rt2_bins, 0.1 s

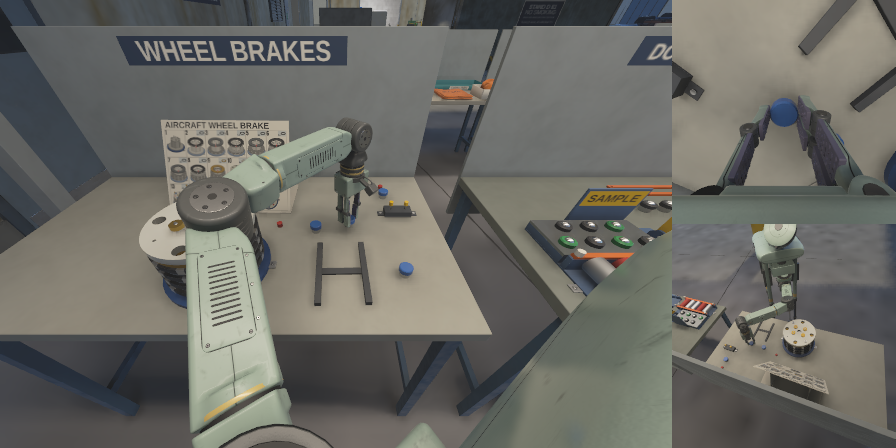R 680 -408 57, 0 0 -100, -15 99 0, 35. Base. Head -34 40. Camera 226 -48 510, 63 -43 -64, -56 -83 0

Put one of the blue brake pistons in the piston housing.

0 130 140 139 128 128 128 191 128 128 128 128 128
